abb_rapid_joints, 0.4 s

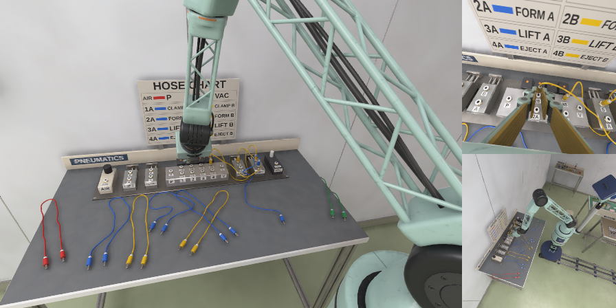R joints 59 47 123 41 -32 -10, 357 -762 109, -1 -66 -76, -100 2 0, 12. Torso joints 238. Base. Camera 433 107 721, -23 -80 -56, -97 25 5
MoveAbsJ [58.5,46.7,122.8,40.9,-32.5,-10.2], vmax, fine, tool0;
g_MoveTo 12.2;
Set_torso [237.6];
Set_base [0.0,0.0,0.0];

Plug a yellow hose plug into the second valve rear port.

MoveAbsJ [58.5,47.1,122.6,41.0,-32.5,-10.4], vmax, fine, tool0;
g_MoveTo 0.4;
Set_base [-0.1,-0.1,0.0];
